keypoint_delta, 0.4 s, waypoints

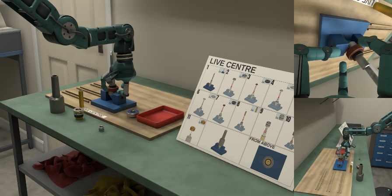R -121 462 1449, -27 85 46, -42 -53 74, 50, tips 0 -14 136, 37 21 153, -37 21 153. Camera 552, 0 32 95, 100 1 0

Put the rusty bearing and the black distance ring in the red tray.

R484504527506502499506498508t500500500i500500500m500500500
